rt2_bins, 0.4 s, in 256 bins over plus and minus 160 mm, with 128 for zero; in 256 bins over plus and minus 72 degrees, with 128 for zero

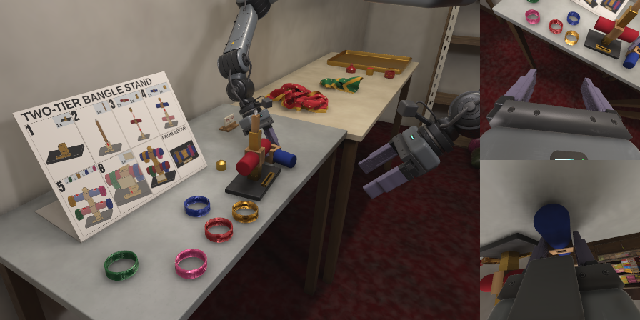R 395 -91 30, -21 55 -81, -94 -35 0, 51. L 431 321 162, 56 -45 -69, -64 -77 -1, 88. Base. Camera 960 745 532, -42 -77 -47, -88 48 1

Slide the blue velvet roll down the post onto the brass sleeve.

0 128 128 130 128 128 128 164 128 128 128 128 128 128 16 128 128 128
